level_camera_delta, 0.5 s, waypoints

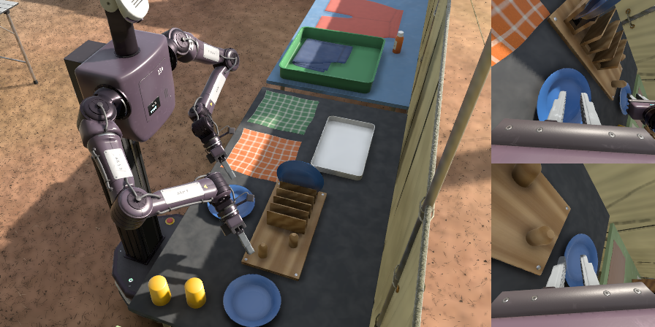R -15 1175 827, 48 61 -63, 15 -76 -63, 24. L -80 1169 1162, 50 70 -52, 12 -64 -75, 24. Base. Camera 1267, -2 69 72, 100 2 0

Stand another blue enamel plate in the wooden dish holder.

R459555462479503516500 L446561529459499520500 B500500500
